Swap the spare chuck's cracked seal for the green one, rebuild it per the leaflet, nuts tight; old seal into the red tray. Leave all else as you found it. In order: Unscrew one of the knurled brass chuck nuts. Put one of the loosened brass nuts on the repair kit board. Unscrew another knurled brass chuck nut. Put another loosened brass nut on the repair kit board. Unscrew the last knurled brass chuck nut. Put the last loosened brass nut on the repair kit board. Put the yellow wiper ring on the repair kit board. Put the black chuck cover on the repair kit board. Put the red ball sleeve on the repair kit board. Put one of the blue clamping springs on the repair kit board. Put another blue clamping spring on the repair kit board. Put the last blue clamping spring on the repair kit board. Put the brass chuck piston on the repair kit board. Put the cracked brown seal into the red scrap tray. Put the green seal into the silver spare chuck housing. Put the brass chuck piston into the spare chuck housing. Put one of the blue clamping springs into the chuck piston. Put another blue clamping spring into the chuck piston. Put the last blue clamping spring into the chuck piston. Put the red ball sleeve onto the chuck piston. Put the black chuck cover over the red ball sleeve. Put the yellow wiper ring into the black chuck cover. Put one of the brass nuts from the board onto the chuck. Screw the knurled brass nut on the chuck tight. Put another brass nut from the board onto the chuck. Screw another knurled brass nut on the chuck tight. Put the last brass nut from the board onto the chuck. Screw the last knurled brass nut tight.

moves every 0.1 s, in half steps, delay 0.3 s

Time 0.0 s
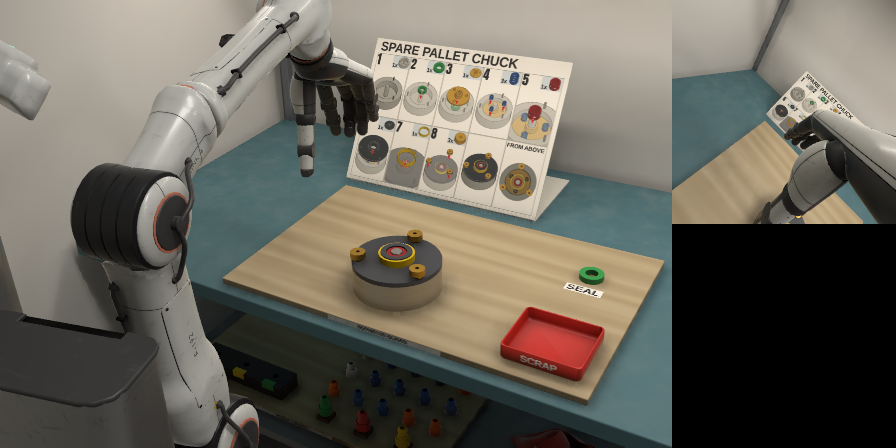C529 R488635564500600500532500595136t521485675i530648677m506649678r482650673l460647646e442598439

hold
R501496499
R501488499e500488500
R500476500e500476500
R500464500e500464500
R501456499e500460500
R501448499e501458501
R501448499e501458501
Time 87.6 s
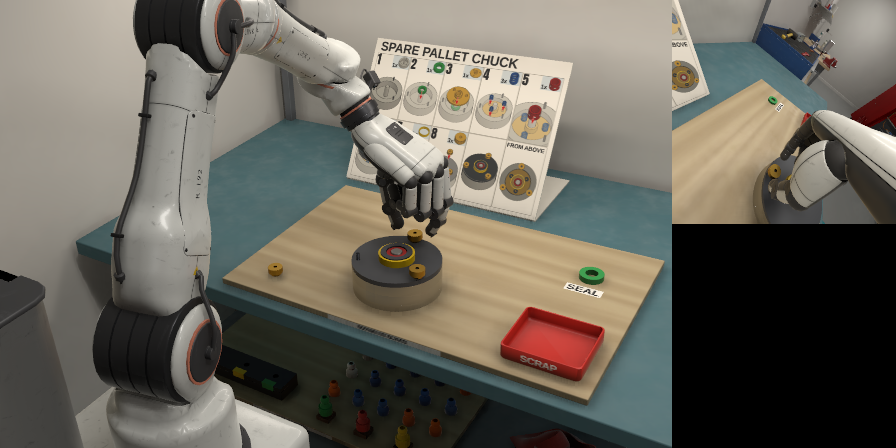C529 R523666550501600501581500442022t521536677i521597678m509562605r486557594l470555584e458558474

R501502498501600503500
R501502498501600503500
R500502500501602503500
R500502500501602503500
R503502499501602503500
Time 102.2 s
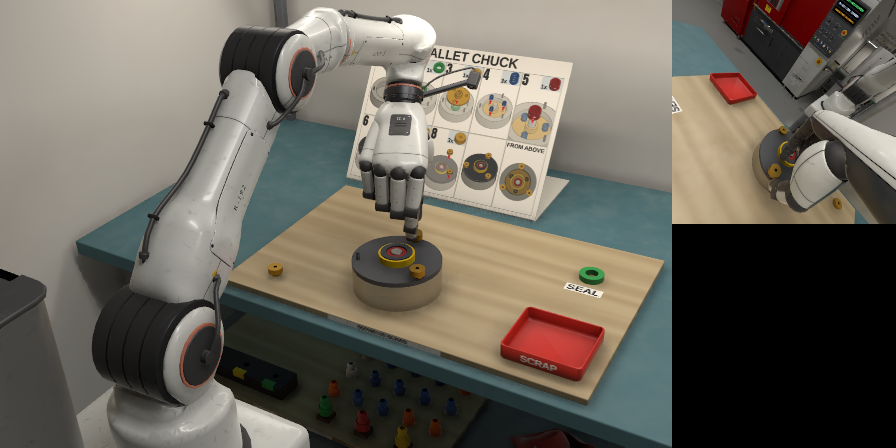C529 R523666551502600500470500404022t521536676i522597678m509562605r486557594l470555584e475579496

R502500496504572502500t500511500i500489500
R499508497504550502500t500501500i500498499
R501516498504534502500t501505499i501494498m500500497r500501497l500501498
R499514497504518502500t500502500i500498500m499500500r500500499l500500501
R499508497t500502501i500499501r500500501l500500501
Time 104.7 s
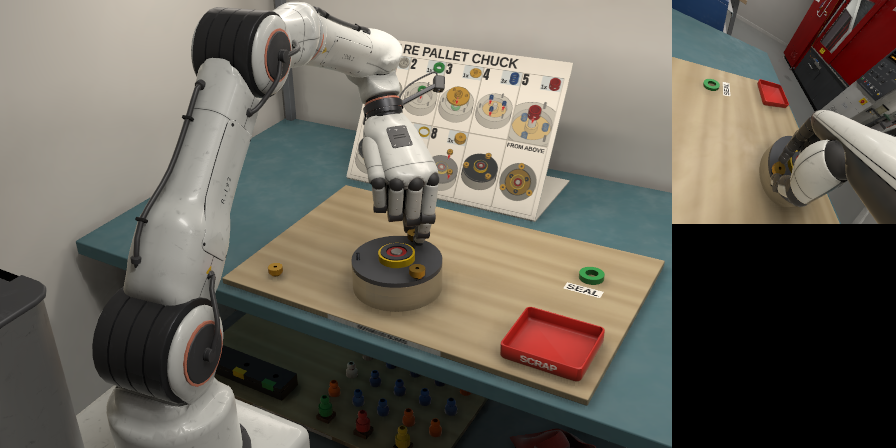C529 R523670551499600500534500406008t522546676i522587677m510564589r486560580l469559572e468572492

R500496496501432498500
R499496497501432498500
R500496496503432499500
R500498496503432499500
R500498496503434499500
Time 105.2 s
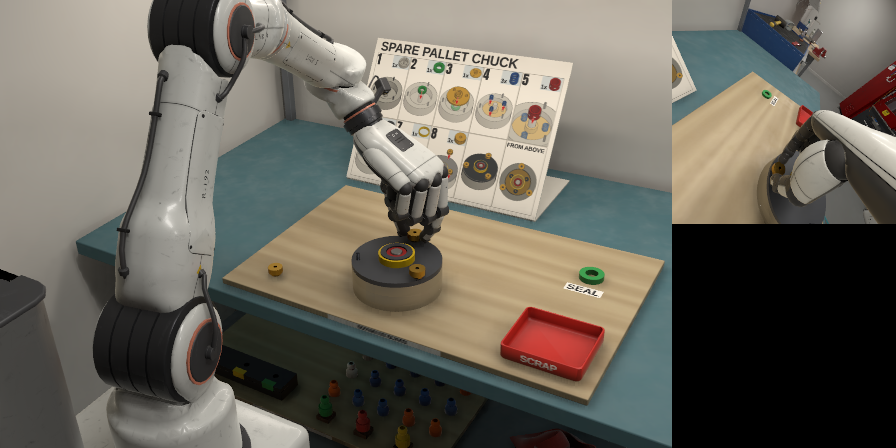C529 R523670550500600499584500446008t522545676i522587677m510564589r486560580l469559572e460561479

R500496496503436499500
R500496496503446499500
R500498496503458499500
R501498498503470499500
R499498497502480501500
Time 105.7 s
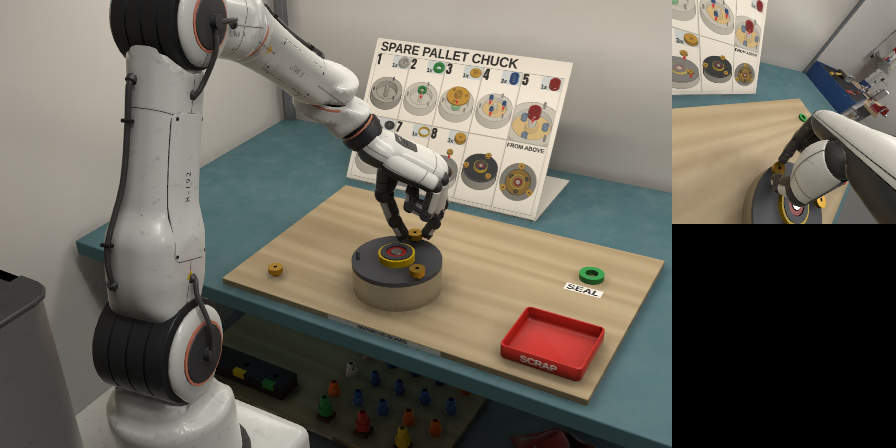C529 R524669550500600499600500505008t522546676i522587677m510564589r486560580l469559572e455554464

hold
Rt499505499i500495499
R499498497503500499500t499506499i501494499
Rt499505499
Rt498502500i500497500m500500501r500500501l501500501
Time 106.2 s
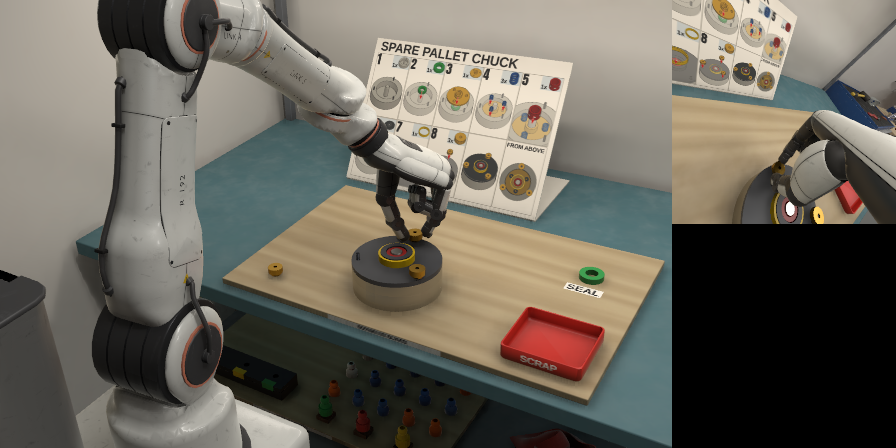C529 R524670550500600499597500526008t522546676i522587677m510564589r486560580l469559572e453552458

R501498498t499500500i500498500
Ri500499500r499500500l500500501
Rt501500500i500500499m500500499r500500499l500500499
Rt501500500i500501500m500500499l500500499
Rt501499500i500502500
Rt500498500i500503500
Rt500493500i500506500m500500503r500499502l500499502
Rt499493500i499506500m500499507r500498506l501497504
Rm500499505r500499505l501497508
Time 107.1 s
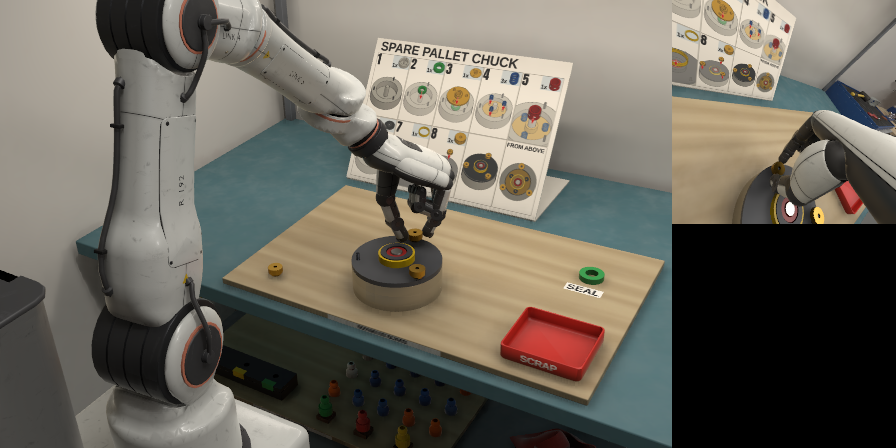C529 R524669550500600500597500526011t522544677i522589678m510564589r486560580l469559572e453552457

Rm499499510r500499509l501499505
R499496497500502500500i500501500l501499504
R499488497500514500500m499500507r500499507l500500502
R498480499500528500500r499500503l500500502
R498482499500546500500m500500503r499500502l500500502
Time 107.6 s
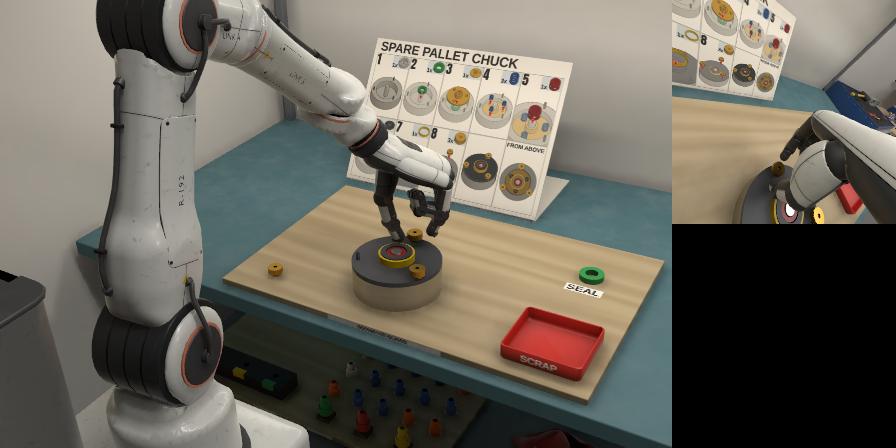C529 R524669550500600500597500526021t521537677i522596678m509562599r486558589l469556579e453552457

R500490500500566500500r500500501l501500502
R500496500499582502500m500500502l501500502
R498500499497594501500l501500502
R497502501497600501500
R497502501497604501500
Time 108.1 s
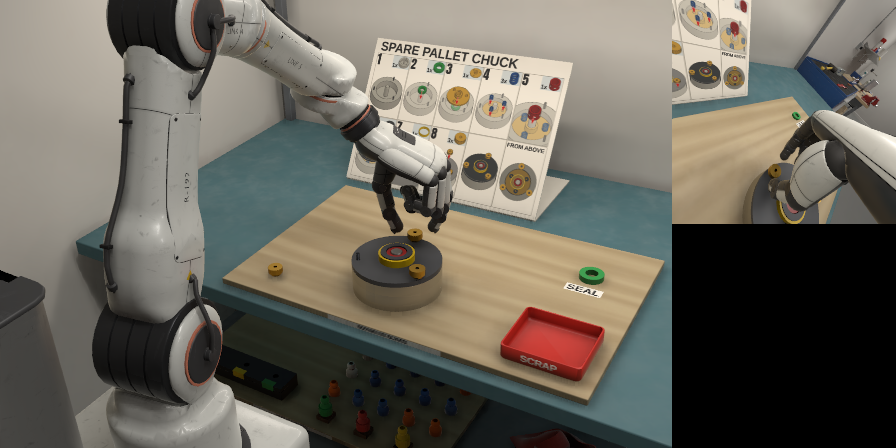C529 R524666550500600501599500483021t521537677i522597678m509561604r486557594l469556583e454553463

R498502499499600502500
R498502499499600502500
R500502500498598504500
R500502500498600504500
R501502498501600503500
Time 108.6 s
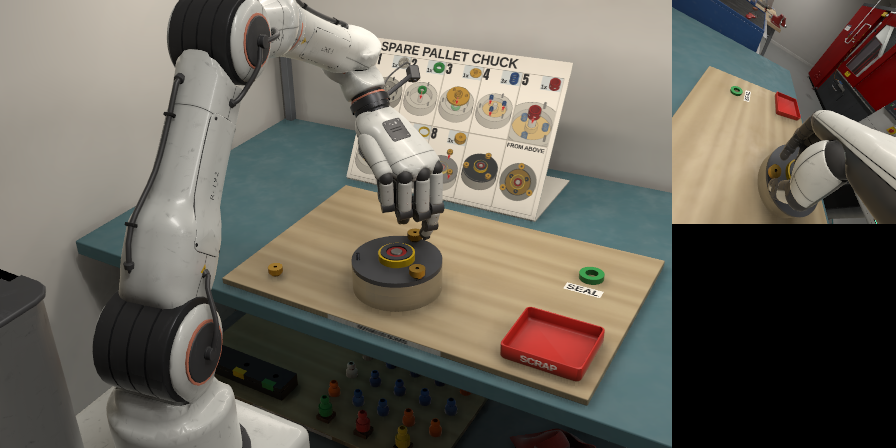C529 R523666551501600501544500410021t521537677i522597678m509561605r486557594l470556584e463566486

R501502498502600501500
R503500499501602503500
R503500499503598504500t500503500i500498500
R502500496504586502500t500509500i500492500
R502500496504572502500t500510500i500489500
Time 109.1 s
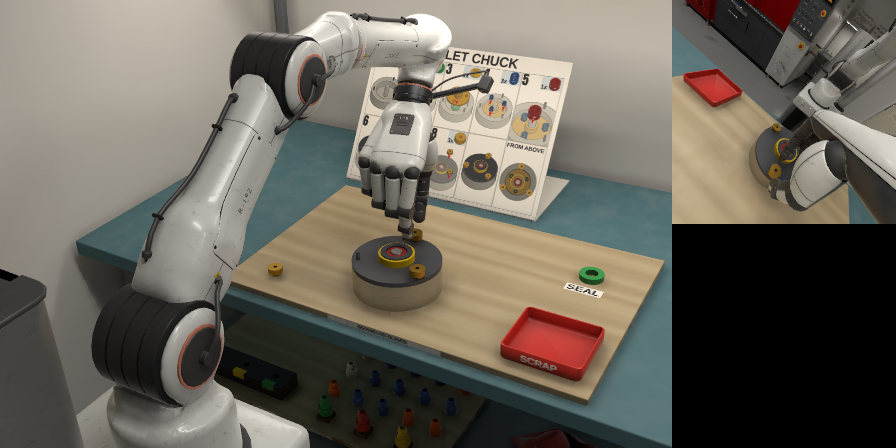C529 R523666551502600500453500412021t521537677i522597678m509561605r486557594l470556584e478582496

R501508498504554502500t500502500i500498500
R501516498504534502500t500505499i500495499m500500498r500500497l500500498
R499514497502516501500t500499500i500499500m500500501r499500500l500499500
R499508497t500503499i500496499m500500499r500500499
Rt501507498i501493498m500500496r500501497l501501497
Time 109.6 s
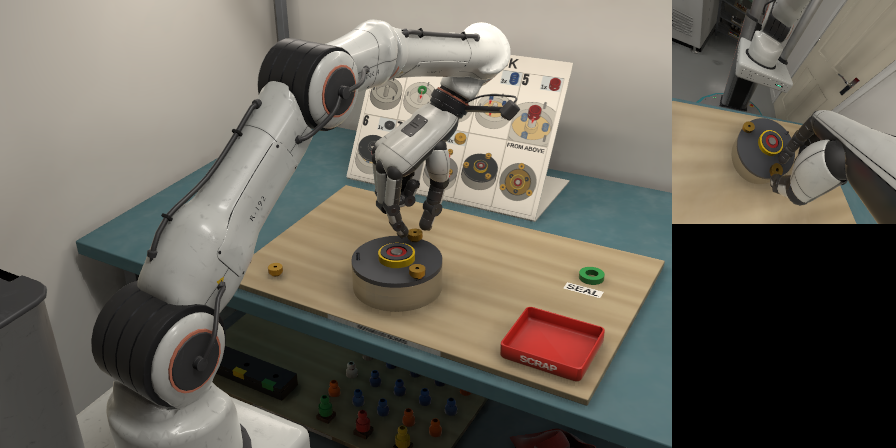C529 R523668551500600499408500460010t521544677i522590678m509562605r486557594l470556584e487583492

R499500497503498499500t501508498i501492498r500500496l501501496
R499498497503492499500m500500495r500500496
R499498497502484501500m500500496r500500496l501501497
R499500497500472500500m500500496r500501496l501501497
R499500497498460499500m500500496r500501496l501501497
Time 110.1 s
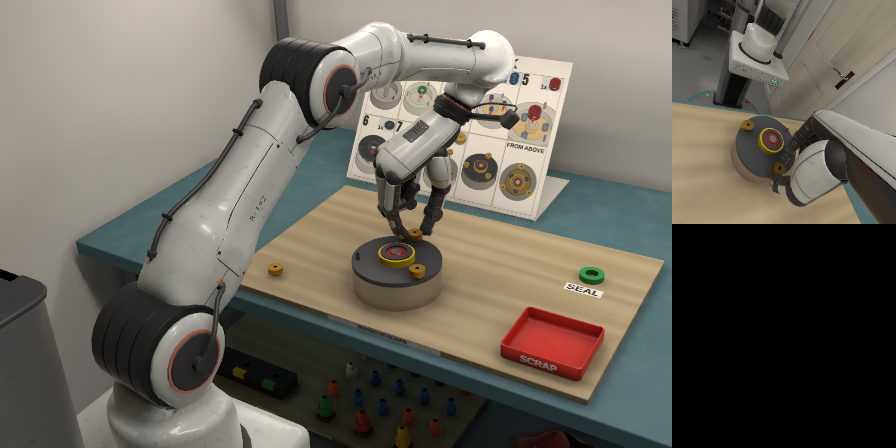C529 R523669551500600500407500463008t522545676i522586677m509562601r486557589l470556581e488583491

R498500499498448499500m500500496r500501496l500501497
R498500499500438500500t500508498m500500496r499501496l500501497
R499498497498432499500m500500496r499501496l500501497
R499498497498430499500m500501496l500501497
R499498497498432499500m500501497r500502498l500501498
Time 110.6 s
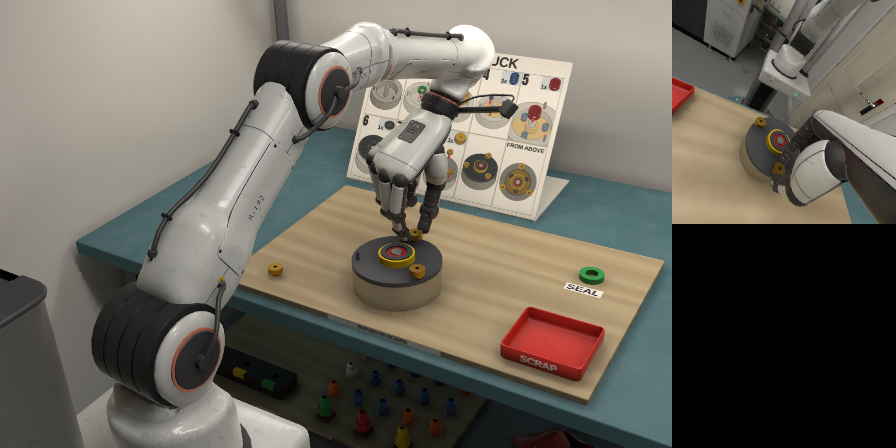C529 R523669551500600501426500433008t522545676i522587678m509562594r486558584l470558576e486585494

R499498497498432499500
R499498497497430496500
R497498496499430497500
R497498496499432497500
R499498497498432499500
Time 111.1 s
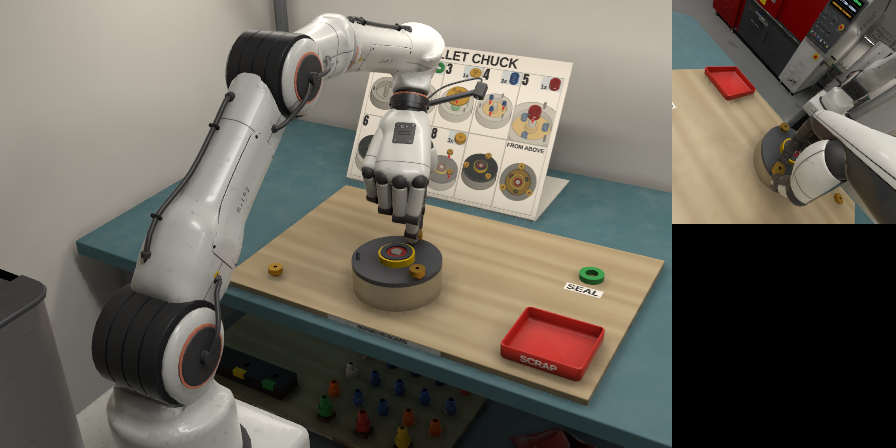C529 R523669551499600501482501402008t521546676i522587678m509563590r486560580l469559572e477581496

R499498497498430499500
R500498496501432498500
R500498496501432498500
R499498497501432498500
R500498496501432498500
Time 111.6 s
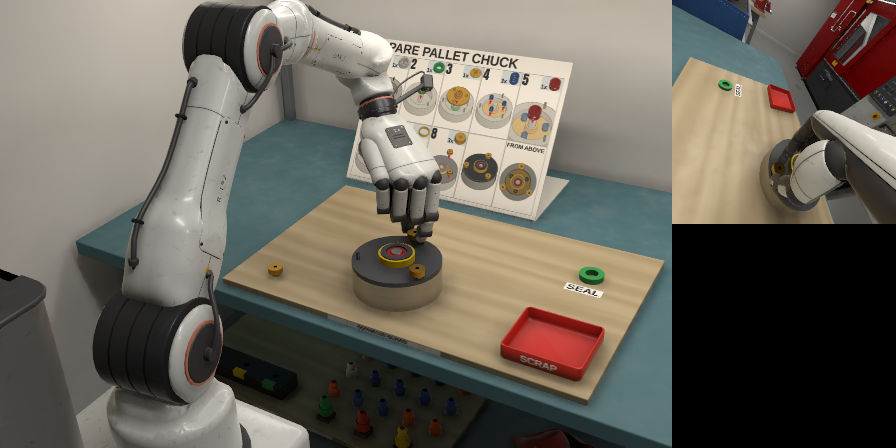C529 R523669551499600500546500411008t522545676i522587678m509563590r486560580l469560572e466570490

R500498496501432498500
R500498496501432498500
R500498496502432501500
R500498496502434501500
R500498496503436499500
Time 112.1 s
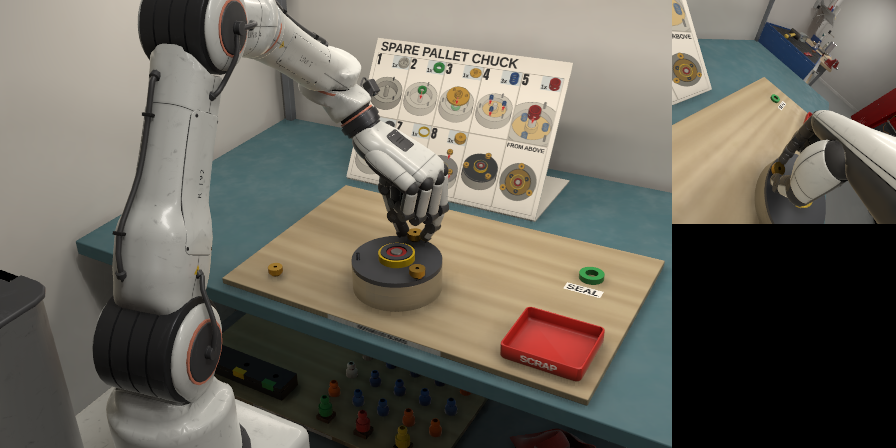C529 R523669550500600499591500458008t522545676i522587678m509563590r486560580l469560572e458559476

R499498497503444499500
R500498496503456499500
R502498496503470499500
R499498497502482501500
R499498497502492501500
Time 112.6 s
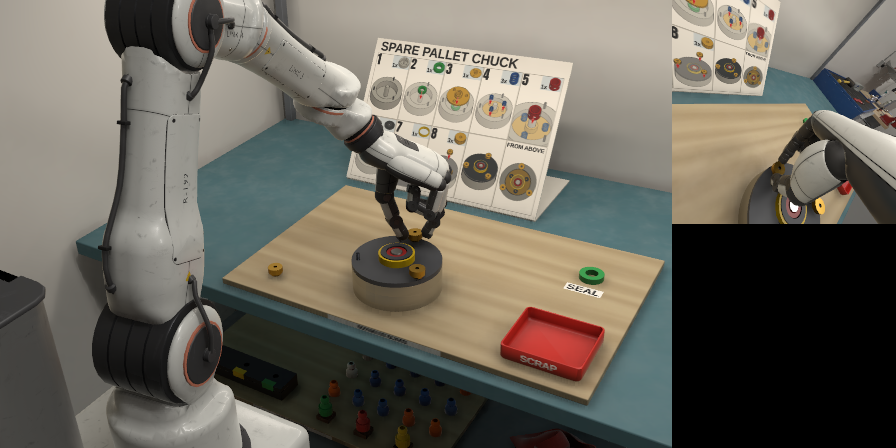C529 R524669550500600499599500514008t522546676i522587678m509563590r486560580l469560572e454553461

Rt500505499i501494499m500501499r499501499
Rt500506498i501493498
Rt499503499i500496499m500501500r500501500
Rt499501499i500498499m500500501r500500501l500500501
Rt500501500i500499500r500499500
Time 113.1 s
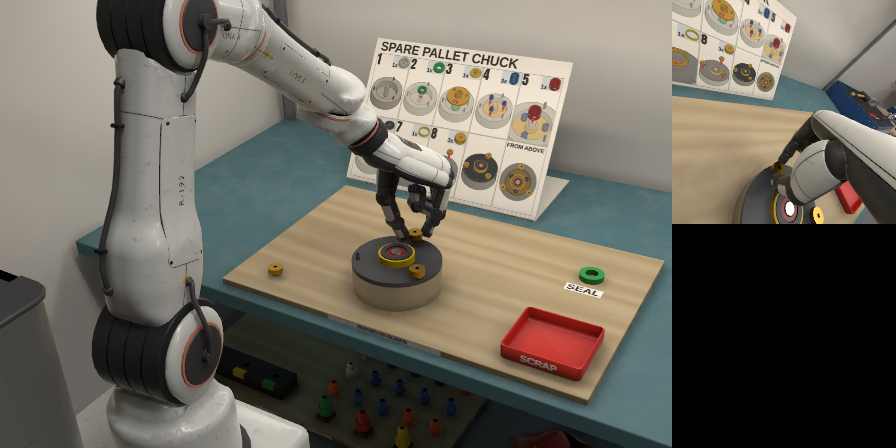C529 R524669550500600500597500526008t522546676i522587678m509564589r485561580l469560572e453552457

Rt500500501i500501500m500499500r500500499l501500500
Rt500499500i500501500r500500499l500500499
Rt500498500i500502500
Rt500497500i500502500
Rt500494500i500506500m500500503r500499502l501499502
R501498498t500494500i500506500m500500506r500499505l502497507
Rt500495500i499505500m500499505r500498505l501498505
Rm499499510r500498509l501498507
R499496497500502500500l501499506
R499488497500512500500m499501506r500499506l501499506
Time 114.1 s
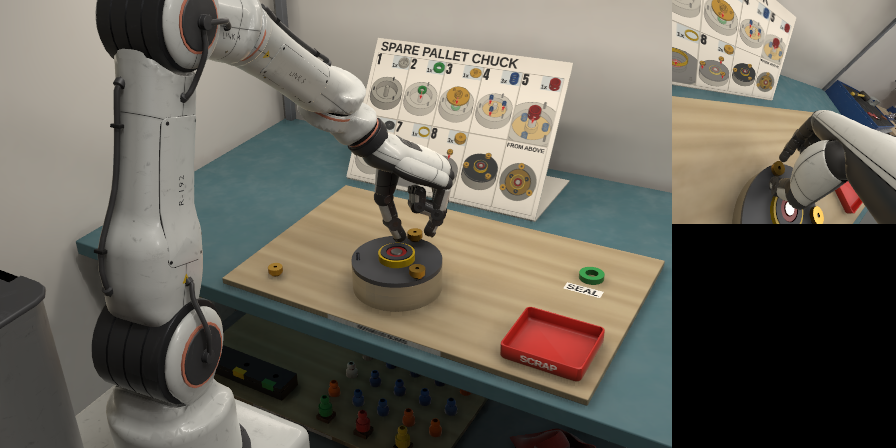C529 R524669550500600500597500526018t522539676i522594678m510563592r486559582l469558575e453552457

R498480499500528500500m500500503r500500503l500500503
R498484499500548500500m500500503r500500503
R500490500500566500500m500500503
R500496500500582500500l501500500
R498500499498594499500
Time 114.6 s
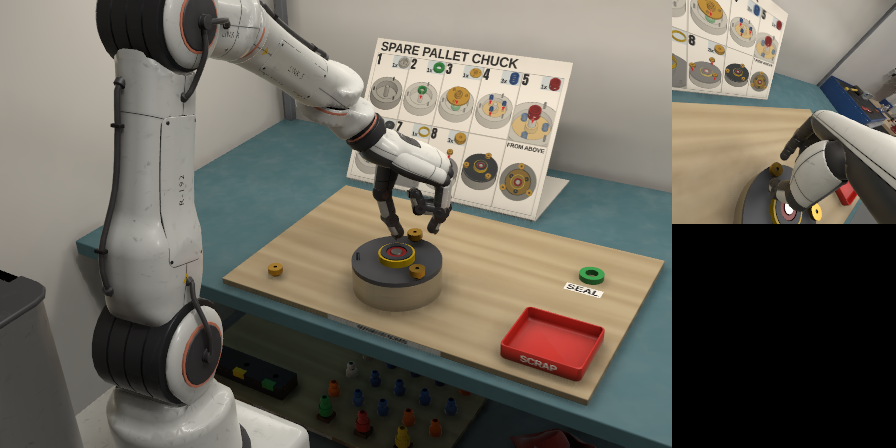C529 R524667550500600500599500515022t522537676i521597678m509562602r486557592l470556584e453552458

R497502501497600501500m500500501
R497502501497600501500
R500502500499600502500
R500502500499600502500
R501502498498600504500
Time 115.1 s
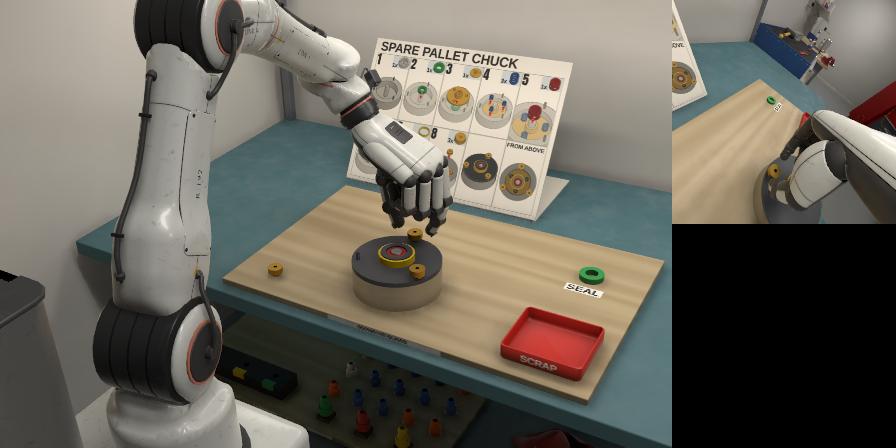C529 R523665550501600501581500441022t522536676i521597678m509562605r486557594l470556584e459560477

R498502499498600504500
R501502498501602503500
R503502499502602501500
R504500497501602503500
R501500498501598503500t500503500i500496500
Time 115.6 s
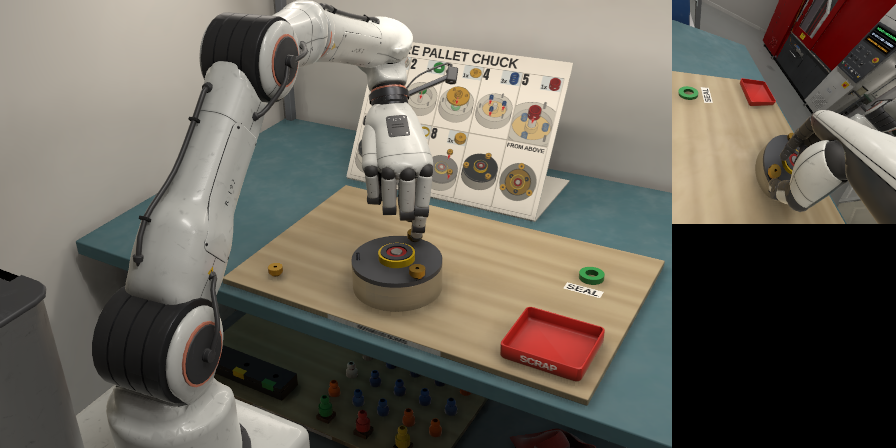C529 R523666551501600500499500400021t522536676i521597678m509561605r486557594l470556584e472576494

R501500498504586502500t500508500i501491500
R502500496504572502500t500501500i500498500
R502508496504552502500t500505499i500495499m500500498r500500498l500500499
R501516498504534502500t500501500i500497500m500501500r499500500l500499500
R499516497t500503500i500496500
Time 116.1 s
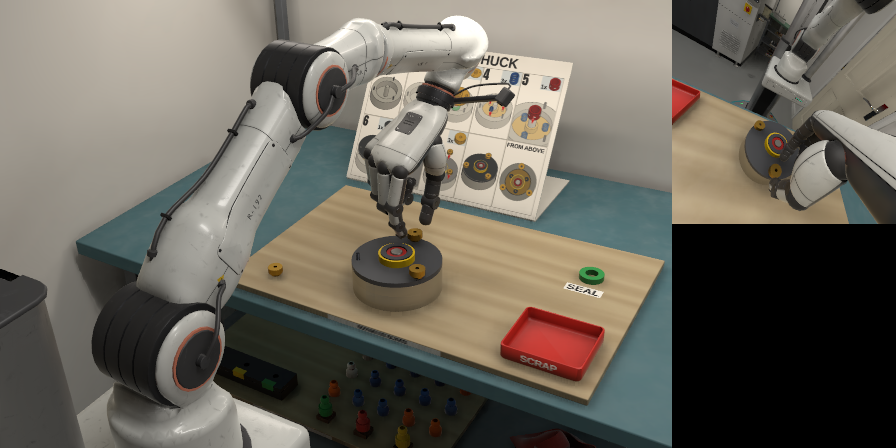C529 R523666552501600499421500439017t522540677i522594678m509561605r486557594l470556584e485584494

R499508497503504499500t500502500i500496500m500500501r500500501l500500501
R499502497t500503500
Rt499500500i499500500
R501498498502492501500t500502499i500497499m500500499r500500499l501500499
R501498498502482501500t500506498i501493498m500500496r500500496l501500496
